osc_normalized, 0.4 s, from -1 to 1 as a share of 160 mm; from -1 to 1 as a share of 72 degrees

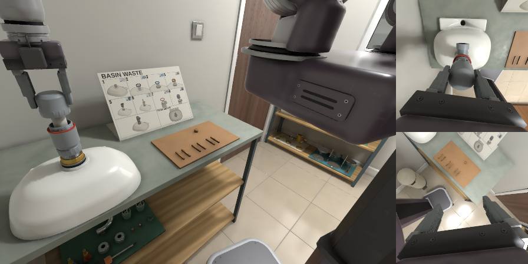R 318 -138 419, 26 35 -90, 94 -31 15, 94. L 315 590 292, 0 1 -100, 14 -99 -1, 56. Camera -181 443 458, 78 -37 -50, -39 -92 6

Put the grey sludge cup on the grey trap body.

[0.000, 0.001, 0.000, 0.000, 0.000, 0.000, -1.00, -0.004, 0.001, -0.137, 0.000, 0.000, 0.000, 0.02]
